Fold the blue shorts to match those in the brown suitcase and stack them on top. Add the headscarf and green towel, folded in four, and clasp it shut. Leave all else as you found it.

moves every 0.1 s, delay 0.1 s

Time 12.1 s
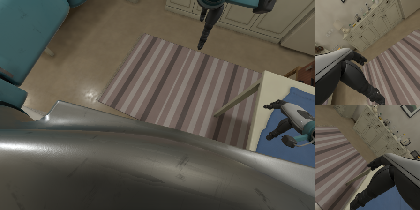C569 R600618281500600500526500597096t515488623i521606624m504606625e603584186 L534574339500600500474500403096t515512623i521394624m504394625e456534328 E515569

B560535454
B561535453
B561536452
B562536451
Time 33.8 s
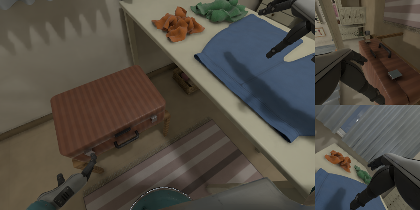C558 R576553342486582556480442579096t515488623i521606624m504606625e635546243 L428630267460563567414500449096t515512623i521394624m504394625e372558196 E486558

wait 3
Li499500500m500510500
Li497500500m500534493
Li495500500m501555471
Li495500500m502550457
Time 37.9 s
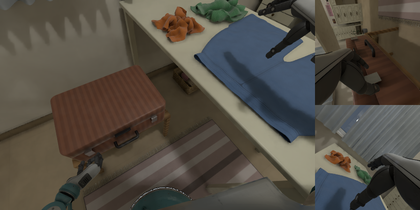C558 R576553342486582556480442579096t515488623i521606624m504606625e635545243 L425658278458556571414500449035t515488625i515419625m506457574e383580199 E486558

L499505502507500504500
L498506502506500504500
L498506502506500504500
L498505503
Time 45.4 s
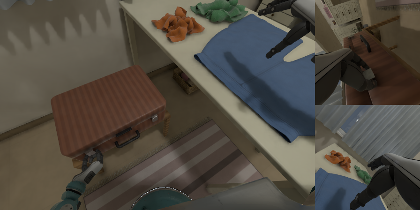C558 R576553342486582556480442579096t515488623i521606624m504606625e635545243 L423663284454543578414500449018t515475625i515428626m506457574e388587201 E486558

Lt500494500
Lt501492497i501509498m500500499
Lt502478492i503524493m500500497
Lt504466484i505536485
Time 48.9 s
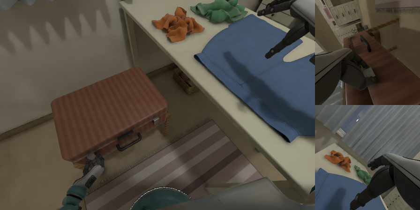C558 R576553342486582556480442579096t515488623i521606624m504606625e635545243 L425663280454543577414499449011t517468624i517430625m506455562e388587200 E486558

hold
hold
hold
hold
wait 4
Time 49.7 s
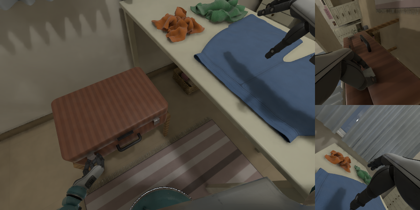C558 R576553342486582556480442579096t515488623i521606624m504606625e635545243 L425663280454543578414499449011t517468624i517431625m506455562e388587200 E486558

hold
hold
hold
hold
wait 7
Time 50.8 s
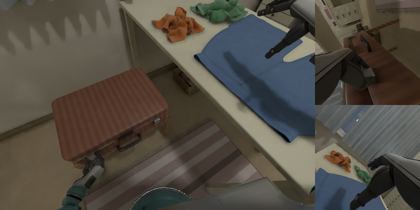C558 R576553342486582556480442579096t515488623i521606624m504606625e635545243 L425663280454543578414500449011t517468624i517431625m506455562e388587200 E486558

Lt500466484i505537483
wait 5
R500500500
R499500500500500501500
R498501500
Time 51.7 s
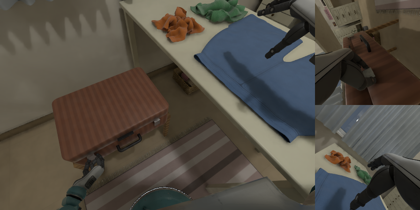C558 R576553342486582556481442579096t515488623i521606624m504606625e635545243 L425663279454543578414499450011t517469624i516431625m506455562e388587200 E486558

R497501501500499502500e499503503
R496502501499499502500e499507504
R495502501499499503500e499507504
R493502501500498503500e498507505
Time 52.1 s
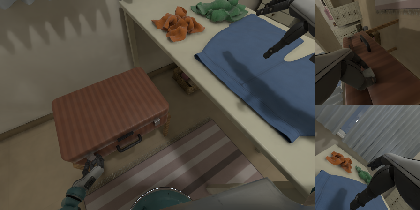C558 R574553342483582555482442580096t515488623i521606624m504606625e635546244 L425662279454543578414499450011t516469624i515431625m506455562e387586199 E486558

R492502502500498503500e499508506
R491502502499498504500e498508508
R490502502499498504500e498509508
R489501502500497504500e497509509
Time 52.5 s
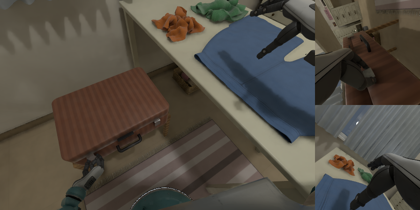C558 R569554343477581554482442579096t515488623i521606624m504606625e634550247 L425663279455543578413499450011t516469624i515431625m506455562e387586199 E486558

R487502502499497504500e498508510
R485501502499497504500e497508512
R484501502499496504500e497508512 Lt500465484
R483500502500495504500e496506513
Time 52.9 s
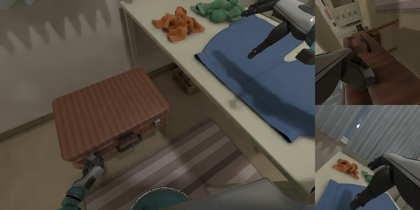C558 R563555344469580552482442579096t515488623i521606624m504606625e633553252 L425663279455544578413499450011t516469624i515431625m506455562e387586199 E486558

R482500502500495503500e496507514
R481499502499495503500e496505516
R480499501499495502500e495504517
R480499501499495502500e495504517
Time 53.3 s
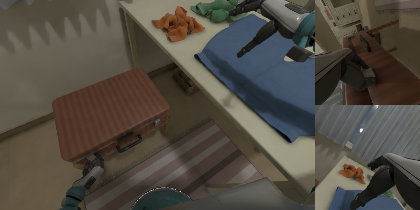C558 R554554344463579548478442578096t515488623i521606624m504606625e631555258 L425662279455544578413499450011t516469624i515431625m506455562e387586199 E486558

R480497500500495502500e495502516
R480498500500495501500e495500516
R480497500500495500500e495498517
R481497500500495500500e495497517
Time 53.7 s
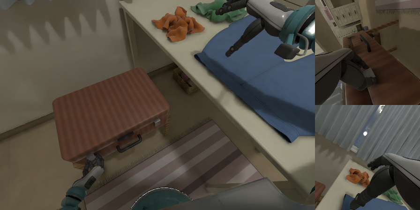C558 R546554344458579545474442577096t515488623i521606624m504606625e630556264 L425663279455544578413499450011t516469624i515432625m506455562e387586199 E486558

R482497500500495499500e496496516
R483497499500495499500e496494514
R484497499500495498500e497492513
R486498499500496498500e496491513
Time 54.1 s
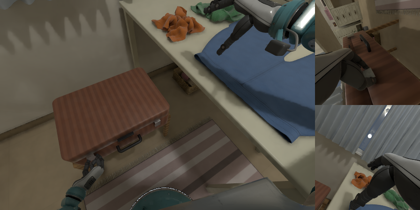C558 R538552344457580542466443575096t515488623i521606624m504606625e627553272 L425663279455544578413499450011t516469624i515432625m506455562e387586199 E486558

R488498500500497497500e497491512
R490498500500497497500e497490510
R492498499500498497500e498488508
R494499500500498497500e498488507 Lt499465483
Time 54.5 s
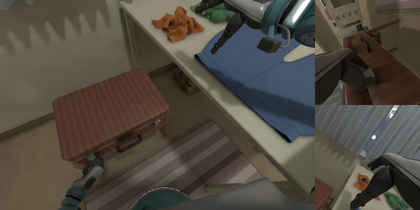C558 R533552344459582540461444573096t515488623i521606624m504606625e626549277 L425663279455543578413499450011t516469624i515432625m506455562e387586200 E486558

R495499501501499496500e500488506
R497498501501499496500e499488505
R499498500500500497500e498488504
R500499501500500497500e499489503
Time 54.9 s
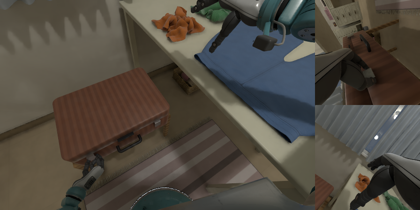C558 R532551344462583540457446572096t515488623i521606624m504606625e626545279 L425663279455544578413499450011t516470624i515432625m506455562e387586199 E486558

R501499502500500497500e500490502
R502499502500501497500e499490502
R503499502501501497500e500490500
R504499502501501497500e501491499
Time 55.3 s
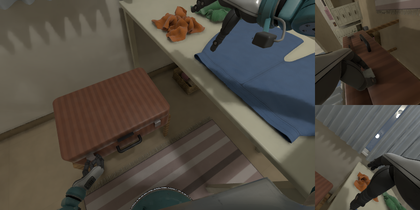C558 R533551345467585541456448573096t515488623i521606624m504606625e625540280 L425663279455544578413500450011t516470624i515432625m506455562e387586199 E486558

R504499502500501497500e502492499
R504499502500502498500e500494500
R505499502500502498500e502494498
R505499501e502494497
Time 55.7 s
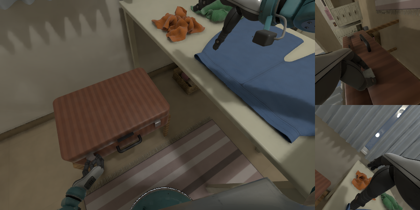C558 R535550346471586542455449573096t515488623i521606624m504606625e626536279 L425663279455543578413500450011t516470624i515432625m506455562e387586199 E486558

R504499502500501499500e500495499
R504500502500501499500e500497499
R503500501500501499500e501498499
R503499500500501499500e501498499
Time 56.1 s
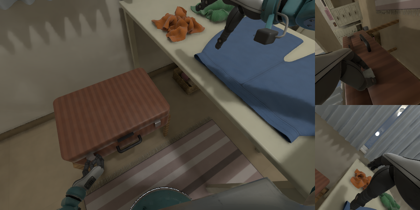C558 R536550347473586543455450574096t515488623i521606624m504606625e626535278 L425663279455543578413500450011t516470624i515432625m506455562e387586200 E486558

R502499500500501499500e500497500
hold
R501500500
hold
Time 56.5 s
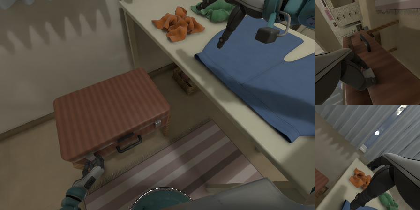C558 R537550347474587543456450574096t515488623i521606624m504606625e626534278 L425662279455544578413500450011t515470624i515432625m506455562e387586199 E486558

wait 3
R500500500
hold
hold
R484504499498497498500 L499497503501499500500
R468509497496494496500 L499498504
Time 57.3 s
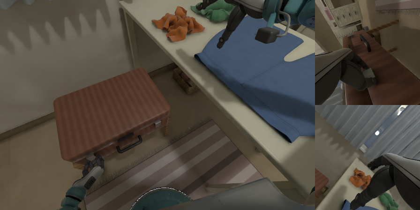C558 R535551347474587541454451574096t515488623i521606624m504606625e625534281 L425662279455543578413500450011t515470624i515433625m506455562e387586200 E486558

R461511497496493496500 L499498504
R461511497496493496500 L498497504
R461511497495493496500 L498497503501499500500
R461510497495493495500e470494530 L498497504
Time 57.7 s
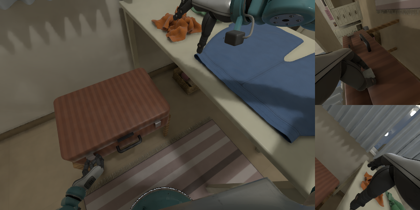C558 R518556345476592532443460572096t515488623i521606624m504606625e614533295 L425663279455543578413500450012t515470624i515433624m506455562e387586200 E486558

R462510496495493496500e468493527
R462510496495493496500 L499497504
R462511497496493496500
R461511497496493496500 L499497504
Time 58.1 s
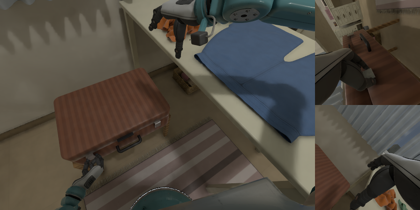C558 R503560343479595524435468569096t515488623i521606624m504606625e604531304 L425663280455543578413500450012t515471624i515433624m506455562e387586200 E486558

R461511496495493496500 L499497504
R461511496495493496500e463496517 L498498504501498500500
R462511497496493496500 L498498505
R462511497496494496500
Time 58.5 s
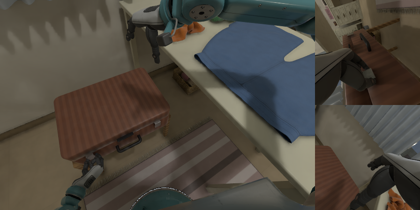C558 R487565341484597516426477563096t515488623i521606624m504606625e588530312 L425663280455543578414501449012t514471624i515433624m506455562e388586200 E486558

R465515494496495496500 L498497504501499501500
R469521490497496497500
R472525488498497497500 L497497505
R473527488498497497500e472508504 Lt501463483i505534485
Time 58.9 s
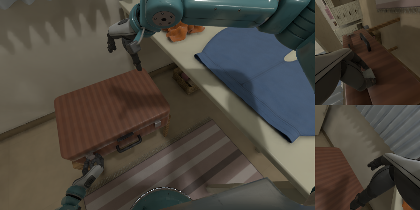C558 R471574337489599509420486559096t515488623i521606624m504606625e569533317 L425662280455543578414501450012t514471624i515433624m506455562e388587200 E486558

R473527488498497497500 L496497506
R474527487498498497500 L495498506
R474527487498498497500 L495499506
R473528487498498497500 L494499506
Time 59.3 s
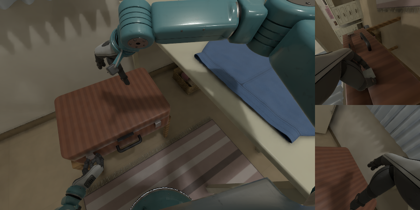C558 R459585332494600505418492556096t515488623i521606624m504606625e556537318 L425662281454543578414501449011t515471624i518433624m506455562e388587200 E486558

R473528487498498497500
R473528487498497497500 L494499506
R473527488498497498500e470511493
R474527488498498498500 L495499506
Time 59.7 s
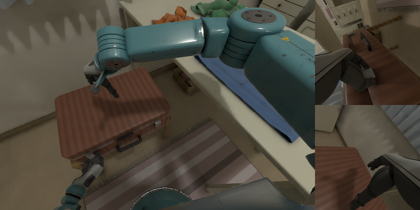C558 R448597326498600502415498553096t515488623i521606624m504606625e543543316 L424662281455543578414501449011t515471624i518433624m506455562e387587200 E486558

R479531490499499498500 L495499506t502463483i503533485
R484535493 L494499506
R488538496 L494499506
R488538496e488531488
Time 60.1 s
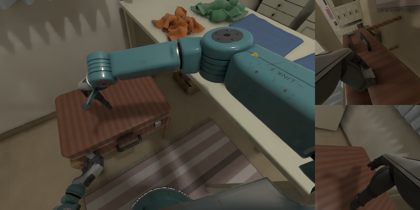C558 R440612323500600501415500552096t515488623i521606624m504606625e533551312 L424663281455543578413501450012t514471624i517433624m506455562e387587200 E486558

R488538496e489538484 L493498507
R490536496e489533484
R494523497500500500500e493518490 L493499507
hold
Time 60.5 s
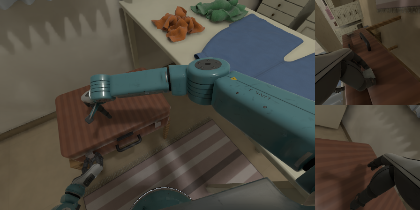C558 R436626321500600500415500552096t515488623i521606624m504606625e529564306 L424663282455543579413501450012t514471624i517433624m506455562e387586201 E486558

hold
hold
hold
hold
Lt504463483
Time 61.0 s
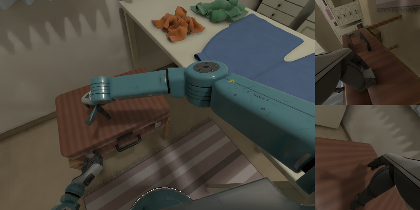C558 R436626321500600501415500552096t515488623i521606624m504606625e529564306 L423663282455543579413501450012t514471624i517433624m506455562e387586201 E486558

hold
hold
R500502500 Lt505462482
R500505500e500506497 L499498502
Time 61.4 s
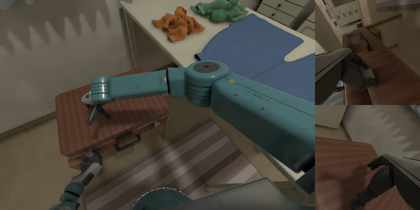C558 R436626321500600501415500552096t515488623i521606624m504606625e529564306 L423663283455542579413501450012t514471624i517433624m506455562e387586201 E486558

R500506500e501509495
R500505500e501509496
R500505499e500507497
R500506500e500505497
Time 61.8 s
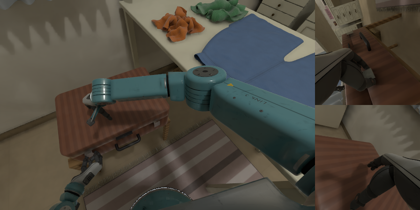C558 R436628321500600500415500552096t515488623i521606624m504606625e529568304 L423663283455542579413501450012t514471624i517433624m506455562e387586201 E486558

R500506500
R501506500
R501506500 Lt506462482i504532486
R500505500
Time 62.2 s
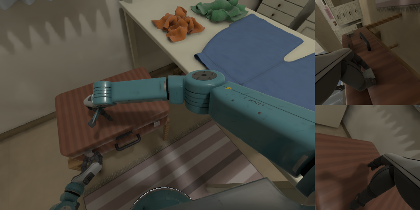C558 R436631321500600500415500552096t515488623i521606624m504606625e529569303 L423663283455542578414501450012t514471624i517433624m506455562e387586201 E486558

R500505499
R500506500
R500506500
R500506500 Lt506461481
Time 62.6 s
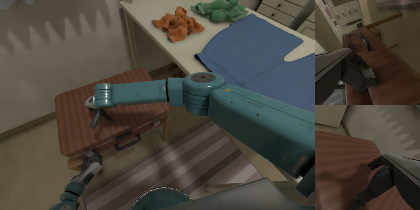C558 R436633321500600500415500552096t515488623i521606624m504606625e528570302 L423662283455542578414501450012t515471624i517433624m506455562e387586201 E486558

R500505500
R500505500
R500505499
R500506499
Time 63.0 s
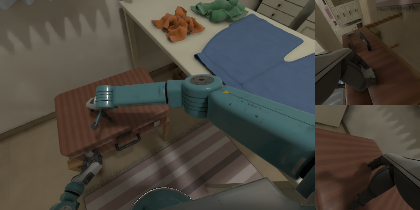C558 R436636321500600500415500552096t515488623i521606624m504606625e528571302 L423662283454542578414501450012t515471624i518433624m506455562e387586201 E486558

R500506500
R500506500
R500505500
R500505500
